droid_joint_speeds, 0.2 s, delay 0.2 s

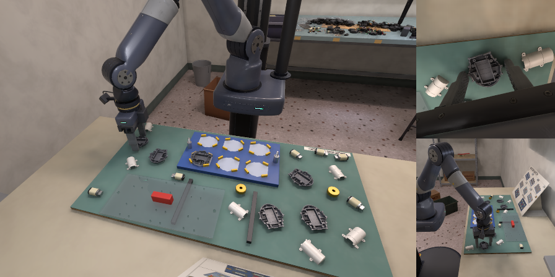R joints 34 49 82 1 49 -135, 469 -270 25, 0 1 -100, -98 -19 -1, 64. Torso joints 473. Base. Camera 938 105 476, -74 -22 -63, -27 96 -3

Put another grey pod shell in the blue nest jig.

[-0.01, -0.03, 0.01, 0.00, 0.01, 0.01, 0.60, 0.000, 0.000, 0.000, 0.00]
